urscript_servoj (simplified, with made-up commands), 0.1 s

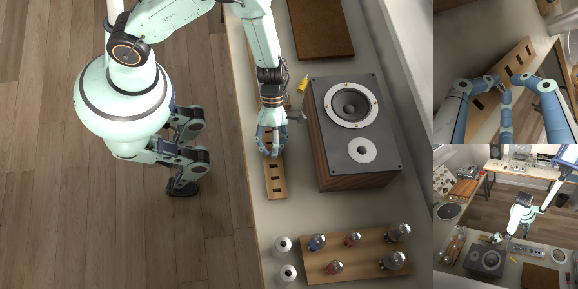R joints 16 30 123 -85 41 -145, 342 -292 41, -4 -70 -71, -88 -32 36, 21, tips 0 -19 146, 15 9 145, -16 11 147. Torso joints 195. Base. Camera 135 -799 1202, 3 43 -90, 99 -11 -2
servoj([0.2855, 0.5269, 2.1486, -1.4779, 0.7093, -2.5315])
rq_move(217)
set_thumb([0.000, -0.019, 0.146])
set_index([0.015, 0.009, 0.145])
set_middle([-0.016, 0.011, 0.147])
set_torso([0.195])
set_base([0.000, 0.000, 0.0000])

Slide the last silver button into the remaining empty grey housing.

rq_move(247)
set_thumb([0.000, -0.014, 0.145])
set_index([0.013, 0.007, 0.144])
set_middle([-0.012, 0.006, 0.145])
